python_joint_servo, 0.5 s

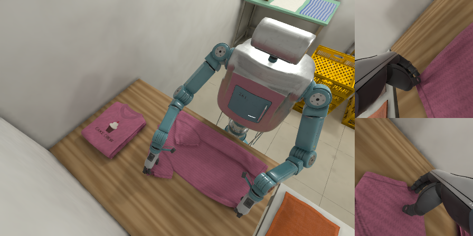R joints 53 19 -40 50 28 -50 19, 660 -254 819, 0 0 -100, 100 0 0, 48, tips 15 16 125, 21 78 126, 4 79 125. L joints 31 24 -27 90 17 -70 26, 558 233 837, -1 0 -100, -100 0 1, 0, tips 18 -42 122, 22 -56 125, 4 -54 123. Torso joints 340. Base. Camera 859 75 1864, -44 -34 -83, -61 79 0
right.servo_j([0.927, 0.334, -0.691, 0.880, 0.496, -0.874, 0.338])
right.gripper.move(0.048)
right.move_thumb(0.015, 0.016, 0.125)
right.move_index(0.021, 0.078, 0.126)
right.move_middle(0.004, 0.079, 0.125)
left.servo_j([0.541, 0.423, -0.473, 1.576, 0.292, -1.215, 0.459])
left.gripper.move(0.000)
left.move_thumb(0.018, -0.042, 0.122)
left.move_index(0.022, -0.056, 0.125)
left.move_middle(0.004, -0.054, 0.123)
torso.move(0.340)
base.move(0.000, 0.000, 0.000)

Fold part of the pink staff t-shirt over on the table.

right.servo_j([0.929, 0.328, -0.691, 0.863, 0.495, -0.863, 0.333])
right.move_index(0.021, 0.078, 0.125)
left.move_thumb(0.018, -0.063, 0.112)
left.move_index(0.020, -0.041, 0.118)
left.move_middle(0.005, -0.048, 0.120)
